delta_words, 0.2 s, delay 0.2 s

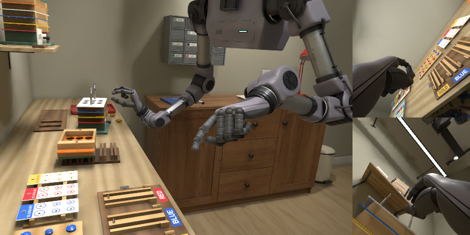R -268 243 1244, -97 -13 -19, 15 -98 -9, 12, tips 15 33 124, 22 61 125, 5 60 125, -11 40 66, -27 38 59. L 109 211 521, -17 85 -49, 88 36 32, 0, tips 32 -78 94, 26 -110 121, 5 -40 64, -11 -38 59, -27 -36 54. Base. Camera 396, 1 26 97, 100 -5 0

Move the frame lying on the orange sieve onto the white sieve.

R right 0 tipaway 0 close 1t500501500i500500500m500500500r500501499l500500500 L right 0t500500500i500501500m500500501r500500500l500500500 B488523501
